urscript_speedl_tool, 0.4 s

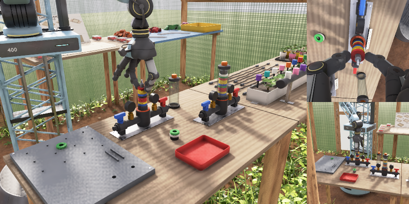R -48 309 936, -1 100 0, -72 0 70, 30, tips 0 -28 176, 30 122 159, 0 25 178, -30 122 160. Camera 459, -1 37 93, 100 2 0

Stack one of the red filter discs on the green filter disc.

speedl(in_tool([0.000, 0.000, -0.007, 0.00, 0.00, 0.00]), a=5)
rq_move(232)
set_thumb([0.000, 0.006, 0.001])
set_index([0.000, -0.023, 0.014])
set_middle([0.000, -0.005, 0.001])
set_ring([0.000, -0.019, 0.015])
